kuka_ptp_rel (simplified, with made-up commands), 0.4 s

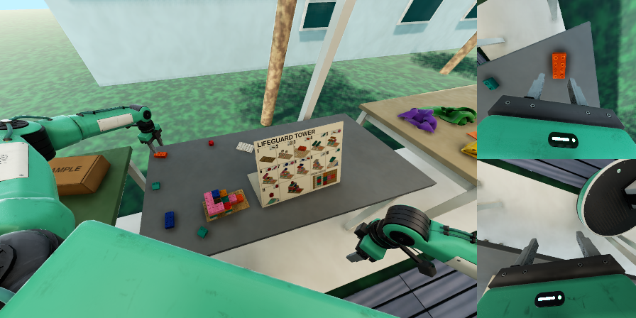R joints 51 75 -78 135 64 -80 4, 362 -325 79, 0 -1 -100, -84 54 -1, 80. L joints 83 64 -104 67 96 -70 -86, 614 598 74, 0 -1 -100, 100 2 0, 48. Torso joints 620. Base. Head 15 48. Camera 131 21 669, 65 17 -74, 26 -97 0

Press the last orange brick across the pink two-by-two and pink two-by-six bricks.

L: PTP_REL {A1 -2.85, A2 -1.66, A3 0.58, A4 -4.11, A5 1.14, A6 2.23, A7 1.54}
